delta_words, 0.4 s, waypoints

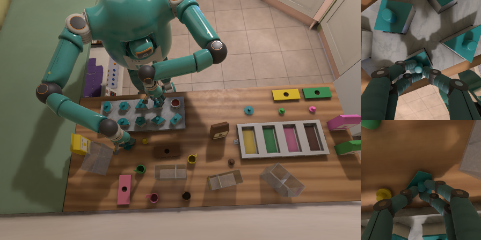R -320 956 246, 1 100 0, -100 1 2, 3, tips 0 -12 145, 12 14 146, -12 4 145. L -173 924 458, 2 100 -3, -88 3 47, 2, tips 0 10 143, 12 -15 146, -12 -4 145. Base. Camera 1841, -5 93 35, 100 6 0

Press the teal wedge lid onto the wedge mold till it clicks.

R left 1 up 42 away 4 ccw 8 close 3t500504499i500495498m500501500 L right 1 up 3 tipaway 0 open 12t500508500i500493500m500490500 B500500500
